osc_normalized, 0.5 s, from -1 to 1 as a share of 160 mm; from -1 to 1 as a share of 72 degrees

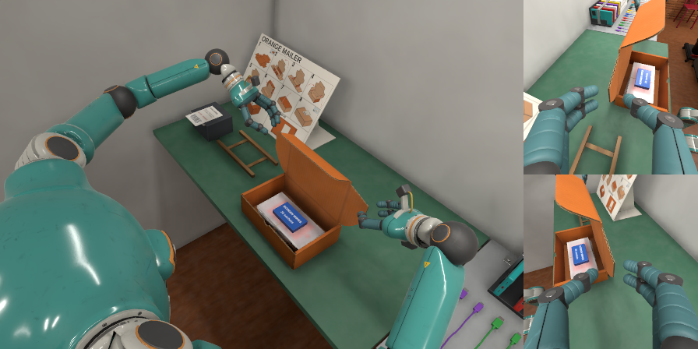R 611 -181 209, 24 77 -59, 96 -29 1, 35, tips 0 -26 146, 12 26 147, -12 26 147. L 613 219 213, 25 -77 -59, -96 -28 -3, 34, tips 0 26 146, 12 -25 147, -12 -25 146. Base. Camera 84 -443 840, 43 57 -70, 81 -59 2

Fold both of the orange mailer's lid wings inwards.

[0.024, 0.212, -0.194, -0.036, -0.098, 0.043, 0.59, 0.000, 0.033, 0.002, 0.000, -0.029, 0.000, 0.000, -0.030, 0.000, 0.030, -0.210, -0.193, 0.033, -0.098, -0.041, 0.57, 0.000, -0.025, 0.000, 0.000, 0.029, -0.001, 0.000, 0.025, 0.001, 0.000, 0.000, 0.000]
